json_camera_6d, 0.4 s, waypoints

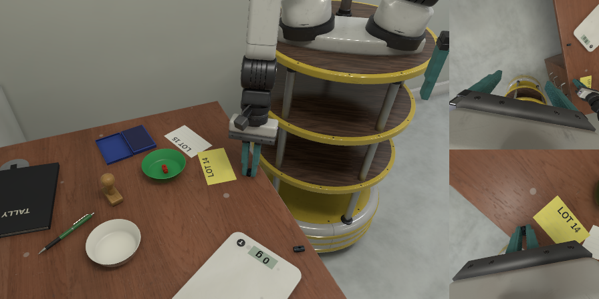R 64 52 951, -4 85 52, -97 -16 18, 12. L 420 -97 655, 0 75 67, -98 -13 15, 110. Camera 686, 0 -75 -66
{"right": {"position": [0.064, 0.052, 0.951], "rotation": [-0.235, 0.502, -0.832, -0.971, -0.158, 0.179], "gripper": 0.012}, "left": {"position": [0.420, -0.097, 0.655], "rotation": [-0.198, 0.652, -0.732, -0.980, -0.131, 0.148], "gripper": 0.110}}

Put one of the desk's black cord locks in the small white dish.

{"right": {"position": [0.060, 0.038, 0.935], "rotation": [-0.239, 0.502, -0.831, -0.970, -0.161, 0.182], "gripper": 0.000}, "left": {"position": [0.420, -0.097, 0.655], "rotation": [-0.198, 0.651, -0.733, -0.980, -0.131, 0.147], "gripper": 0.110}}
